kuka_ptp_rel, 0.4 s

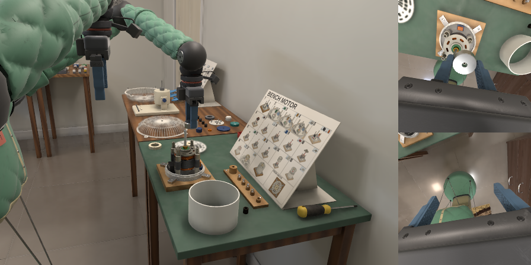R joints 127 54 -86 132 -51 100 -98, 453 -183 369, 0 0 -100, 0 -100 0, 110. L joints 123 26 -114 106 117 -76 75, 708 3 211, 1 0 -100, 8 -100 0, 43. Torso joints 516. Camera 512 -947 540, 21 91 -35, 98 -22 3

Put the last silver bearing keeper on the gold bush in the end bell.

R: PTP_REL {A1 -0.02, A2 0.09, A3 0.00, A4 -0.05, A5 -0.01, A6 0.05, A7 -0.11}
L: PTP_REL {A1 0.71, A2 1.84, A3 -0.27, A4 2.09, A5 -0.19, A6 -0.06, A7 0.19}
L: GRIP(33.3)
